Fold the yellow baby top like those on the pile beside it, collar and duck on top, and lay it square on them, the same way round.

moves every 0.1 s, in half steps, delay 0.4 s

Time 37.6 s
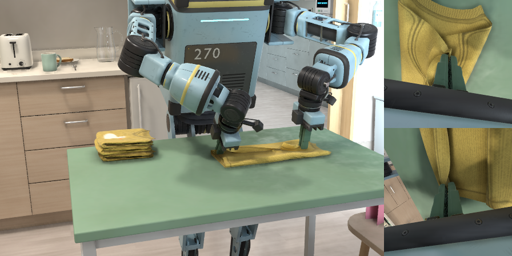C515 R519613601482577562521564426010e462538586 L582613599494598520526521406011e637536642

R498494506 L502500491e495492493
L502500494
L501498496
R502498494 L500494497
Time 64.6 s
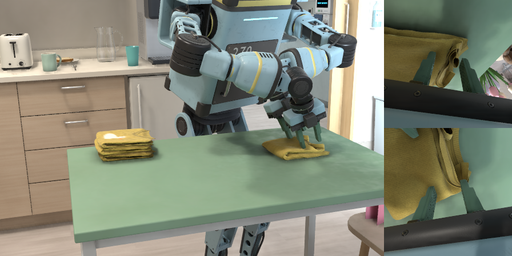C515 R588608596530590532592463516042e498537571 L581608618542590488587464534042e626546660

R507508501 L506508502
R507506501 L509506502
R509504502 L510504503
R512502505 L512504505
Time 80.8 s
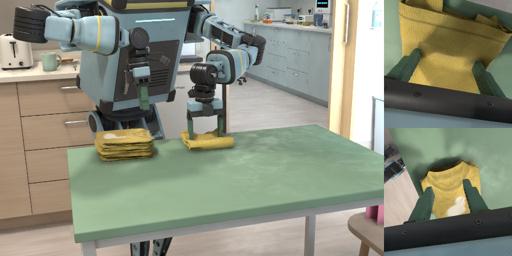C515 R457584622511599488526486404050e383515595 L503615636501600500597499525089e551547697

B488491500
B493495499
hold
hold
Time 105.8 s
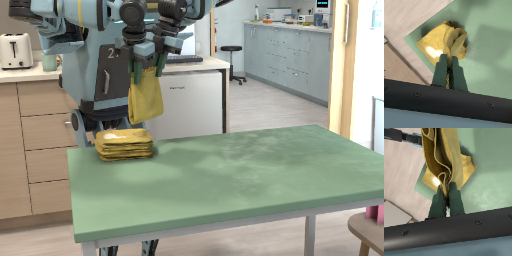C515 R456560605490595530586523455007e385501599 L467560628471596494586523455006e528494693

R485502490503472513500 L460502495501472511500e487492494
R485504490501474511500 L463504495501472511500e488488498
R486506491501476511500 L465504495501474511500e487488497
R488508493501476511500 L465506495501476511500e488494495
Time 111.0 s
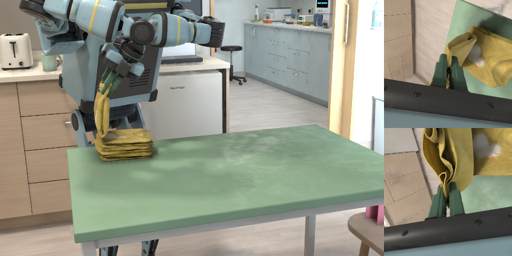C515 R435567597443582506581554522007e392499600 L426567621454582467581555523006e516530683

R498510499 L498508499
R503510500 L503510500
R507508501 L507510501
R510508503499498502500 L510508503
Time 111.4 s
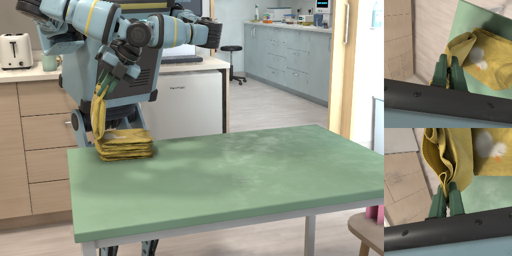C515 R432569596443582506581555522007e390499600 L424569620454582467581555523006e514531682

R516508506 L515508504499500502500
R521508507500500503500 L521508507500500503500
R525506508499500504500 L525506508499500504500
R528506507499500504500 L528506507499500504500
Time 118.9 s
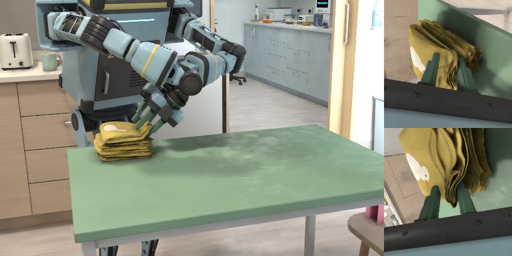C515 R459598604427569503568571518040e431524612 L451598629438569464568571518040e537555707

R500496500 L498496499
R506498502 L504498501
R512500505 L513500503
R516500506 L517500504
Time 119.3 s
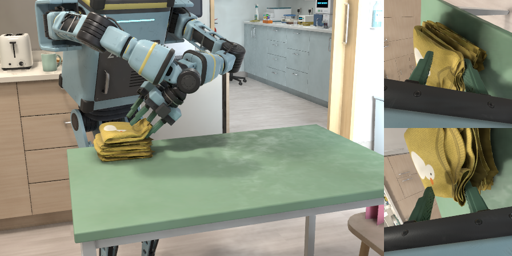C515 R457596604428569503568571517050e429522611 L450597628438570464569570518050e536555705

R519500505 L521500507
R522498505 L522500508
R523498506 L522498508
R525498508 L523498506
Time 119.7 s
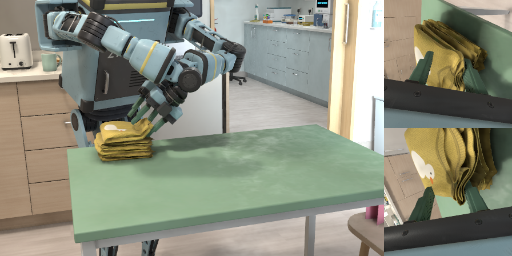C515 R459596604427569503568571517050e431523612 L452596629438570464569571518050e538554707

R525496508 L525496508e515490513
R525494508 L523492506e515488513
R522490508 L521488507e514490511
R518488507 L519488505
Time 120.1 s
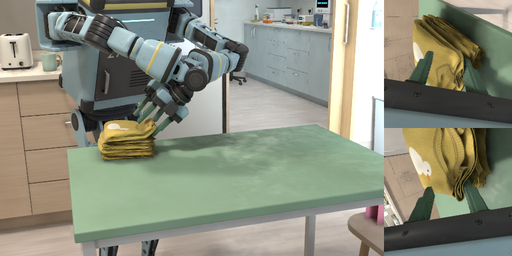C515 R464596605427569503568571517050e435525616 L457596630438570464569571518050e541554710

R510490503 L510492503
hold
L500500500
hold
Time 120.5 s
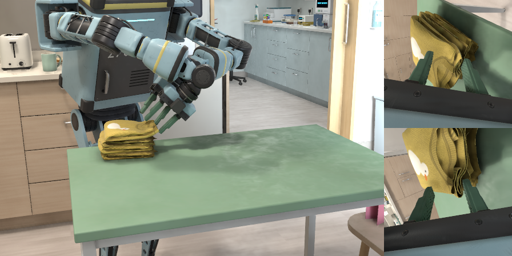C515 R469594607427569503568571518050e439525619 L461594631438570464569571518050e544552712

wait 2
R503502500500500497500 L502502501
R503502500501500496500 L503502500500500497500
R504502501 L504502501501500496500
R504502501501500496500 L504500501501500496500
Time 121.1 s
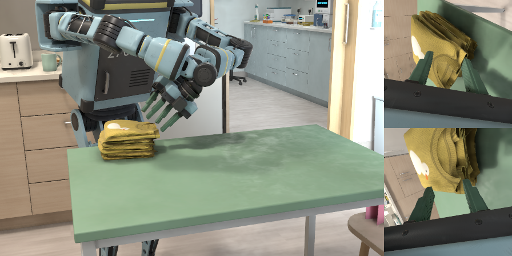C515 R470593607427569503568571518050e440525620 L462593632438570464569571518050e544552713

R506502502501500496500 L506502502501500496500
R507500501502500494500 L506502502502500494500
R509502502502500494500 L507500504502500494500
R509500502502500494500 L509500502502500494500
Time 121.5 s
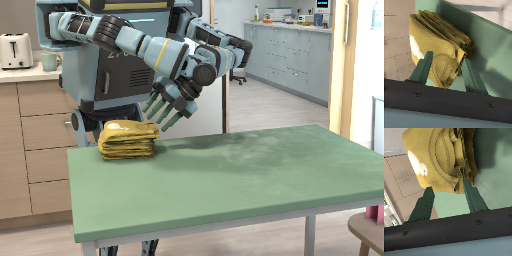C515 R471594607429571503570569518050e439525619 L463594632440571464570569518050e544551712

R510500503501498493500 L512500502502500494500
R510500503502498491500 L512500502502500491500
R512498502502500491500 L510498503502500491500
R513498503500500490500 L510496503503500490500
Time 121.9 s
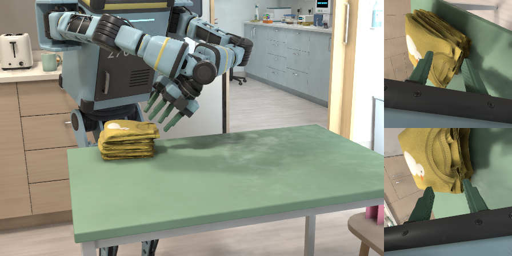C515 R472594608432574504573566519050e439524619 L464594632443574465573565519050e545549712

R513496503502498488500 L515496504503500490500
R513494503502498488500 L513494503503500490500
R512490505503500484500 L512490505504500485500
R512482505502500481506 L507480504505500481506
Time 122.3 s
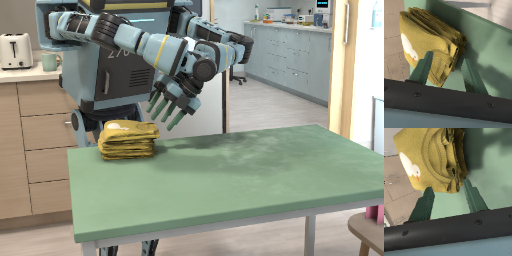C515 R475593608438578504577560520050e438523618 L467593633448579467577560520050e545547711

R509470502504500480500 L506468502505500481500
R510464503505500481503e471460481 L506460502505500481503e496450476
R510458503505500481500e470460483 L507456504505500481500e494446476
R506456505504498480503 L509456505505500481503
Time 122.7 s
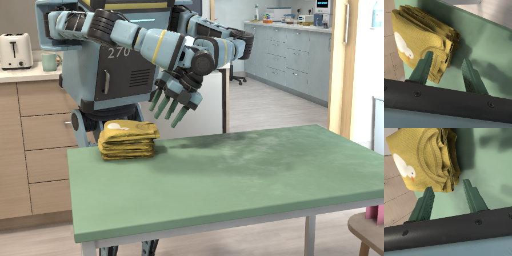C515 R478591609447585505583551522056e434519615 L470591634457585469583551522056e546541709

R496458505502498481500 L512460507506502484500
R485464503503498484504 L518466512506502487504
R469462503504498485500 L527466520506500489500
R454460506504498485503 L535466526506500489503
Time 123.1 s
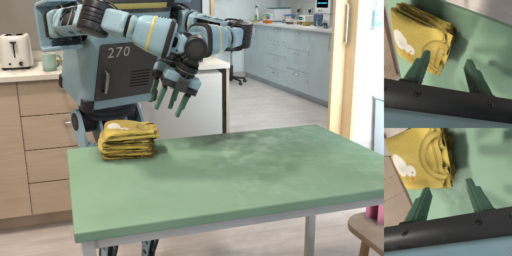C515 R480582610460591507590537523062e427510610 L471582634469591472590537524062e544531704

R438462506503498487500 L540468530508502491500
R428466505503498487503 L542470534506502492503
R424470507503498487500 L545474537505502491500
R424474507503498487500 L546478538505502491500e523472532
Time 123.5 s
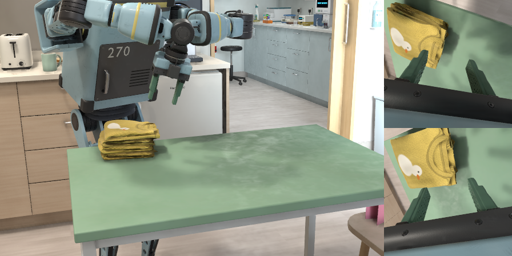C515 R473573611471595509593526526069e413504604 L477574638478594476593528524069e546524705

R430482507503498487500e405490492 L542486537506500492500
R436490509502500488504 L540492536506500492504
R442496514500500490500 L537496533506500492500
R446500518500500490500 L533498532505500494500
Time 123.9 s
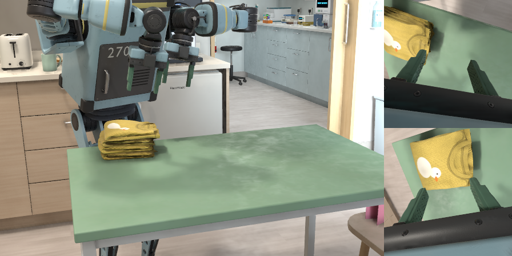C515 R457566612481598509595515527072e391500600 L487569646484597480595521524072e551518712

R449500520500500490500 L530502533505500497500
R453500526500502490500 L530502533505500497500
R457500530499502492500 L528500529504500495500
R460500529499500492500e446504512 L527500527504500495500
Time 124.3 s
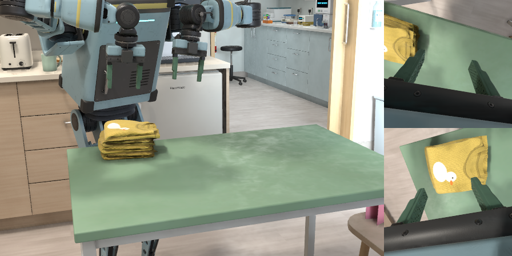C515 R444565615490599510596507528076e373500600 L495567653489598484596515525076e555516718

R463500526499500492500 L524500525505498497500
R467500524499500492504 L522500523505498497504
R471502523499500494500 L519504521
R476500519 L514500517503500497500
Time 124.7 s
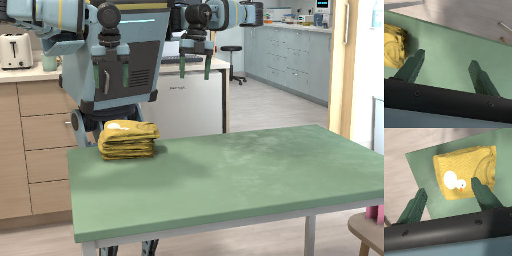C515 R434565621498600509596500527076e360502602 L501568660492599486596512525076e558516725

R487500513501502498500 L508500509
hold
R500500500500500500500
L500500500
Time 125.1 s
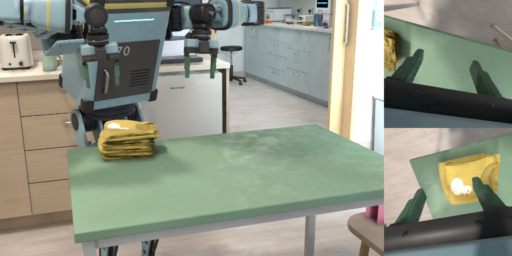C515 R428565626502600508596495527080e351504605 L506568664494599489596509526080e560516729

hold
hold
R503502497500506500500
R506504492499512502500
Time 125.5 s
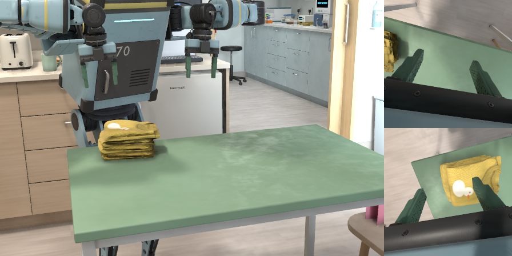C515 R427565627503600508596495526080e350505605 L506568665494599489596508526080e560515729

R509506492499516502500
R512508492499518502500
R512510492499520502500
R512510489500524503500
R513510487500526503500e517492496
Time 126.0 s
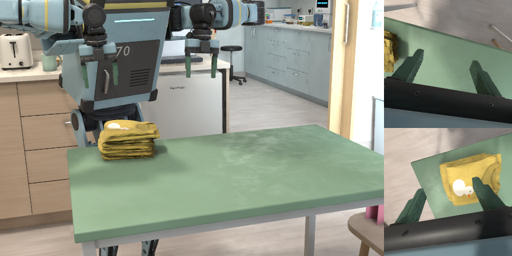C515 R428566626503600507598496521080e352504605 L506568665494599489596508526080e560515729

R515512489497528503500
R515512489497530503500
R516514487497532503504
R517516486497532503500
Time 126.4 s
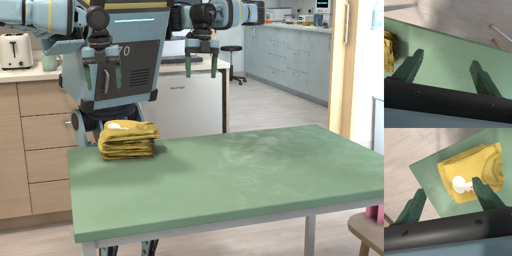C515 R431568624502600507600498504080e355504603 L506568665494599489596508526080e560515729

R517516488497534503500
R517518488497536503500
R517518488497536503500
R516518490499536502500e524496496
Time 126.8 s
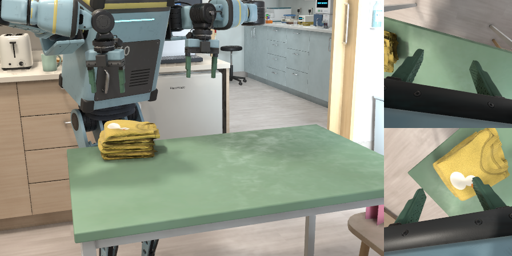C515 R434571621501600505598500481084e360504602 L506568665494599489596508526080e560515729

R519518490499538502500
R519520490497538500500
R519522490497538500503
R519522490498536499500
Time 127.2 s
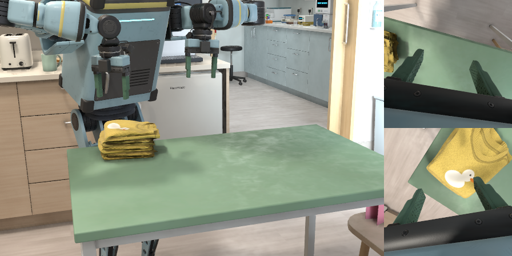C515 R438574619499600504589502455084e365504601 L506568665494599489596508526080e560515729

R519524490498536499500
R519524490497536500500
R518524491497536500500e524502496
R515522494498536499500
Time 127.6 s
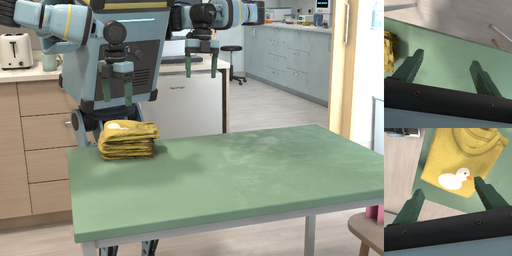C515 R442579616499600503573502432087e370505599 L506568665494599489596508526080e560515729

R512522495498534499500
R508520496497532500500
R504522498497530500500
R501520498498522499500
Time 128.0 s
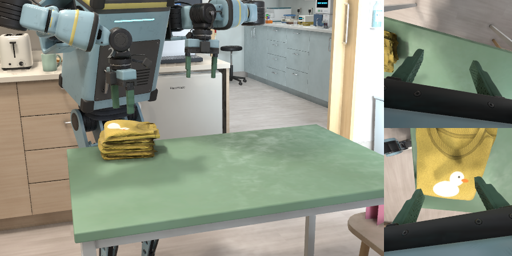C515 R446584614500600501552501414087e374506599 L506568665494599490596508526080e560516729

R500518500500512500500
R500516500500506500500
R500516500
R500514500500502500500
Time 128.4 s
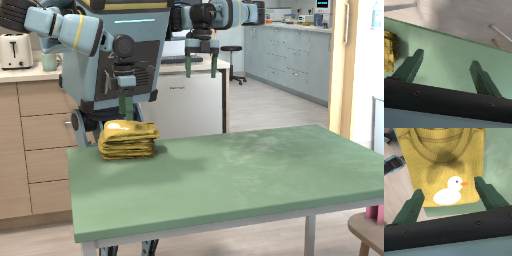C515 R448589614500600500530500405087e376509598 L506568665494599489596508526080e560516729

R500512500500504500500
R500510500
R500510500500502500500
hold
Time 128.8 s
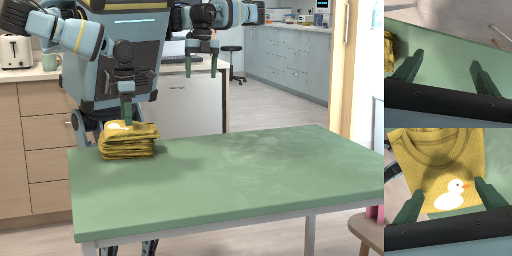C515 R448592614500600500526500403087e377510598 L506568665494599489596508526080e560516729

hold
hold
hold
R500504500
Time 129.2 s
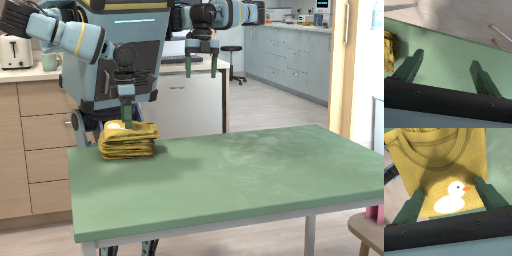C515 R448595614500600500524500403087e378511598 L506568665494599489596508526080e560516729

R500508500
R500512500
R500514500
R498516499e503502500
R498516499e503500500
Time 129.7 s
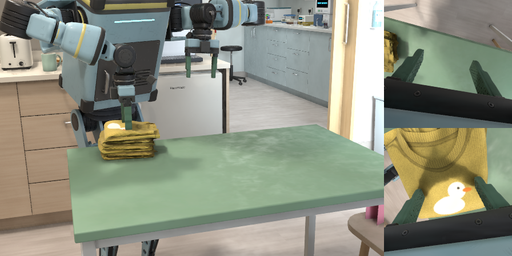C515 R448596614500600500524500403087e378512598 L506568665494599489596508526080e560516729

R500514500
R500512500
hold
hold
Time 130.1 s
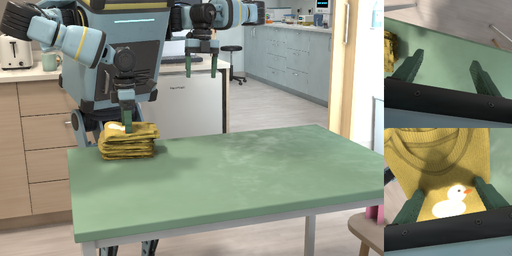C515 R448598614500600500524500403087e379512598 L506567665494599489596508526080e560515729

hold
R498506499
R496506499
R494504498
R494504498500498500500
R491504498
R491504498
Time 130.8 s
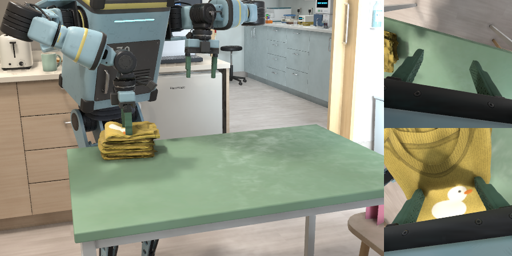C515 R448599614500600501524501403087e379513597 L506568665494599489596508526080e560516729

R491506498
R494506498499498502500
R494504498
hold
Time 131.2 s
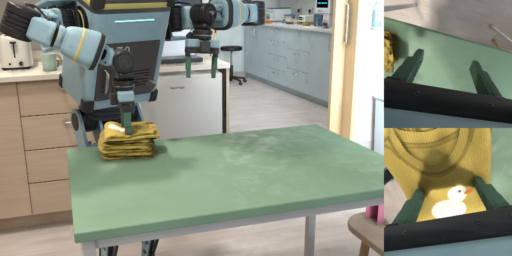C515 R447599613500600501524501403087e377513598 L506568665494599489596508526080e560516729

hold
hold
R497500500
R497496500
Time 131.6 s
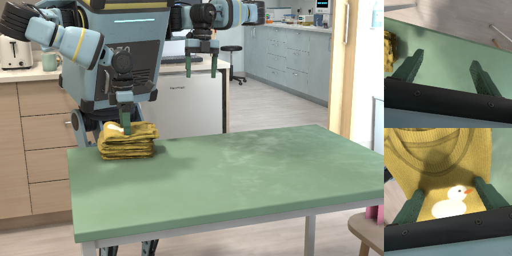C515 R446599613500600501525501403087e377513598 L506568665494599489596508526080e560515729

R497492500
R498486499
R500484500
R502482501
